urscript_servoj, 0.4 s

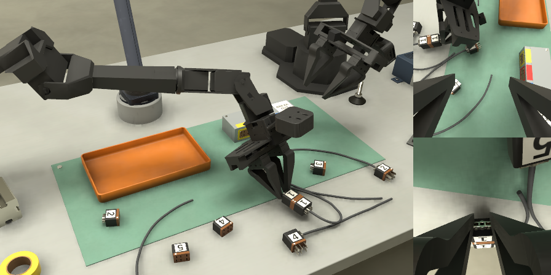R joints 68 59 37 -30 65 62, 393 102 25, 54 14 -83, -24 97 1, 15. L joints 24 -12 127 42 57 91, 302 237 149, -1 -62 -79, -100 2 -1, 52. Camera 853 -314 577, -70 40 -59, 49 87 0
servoj([1.1807, 1.0369, 0.6452, -0.5166, 1.1280, 1.0885]) # right
rq_move(197) # right
servoj([0.4124, -0.2177, 2.2095, 0.7412, 1.0028, 1.5901]) # left
rq_move(54) # left

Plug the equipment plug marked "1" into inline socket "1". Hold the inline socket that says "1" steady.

servoj([1.1876, 1.0267, 0.7199, -0.5794, 1.0753, 1.1559]) # right
rq_move(215) # right
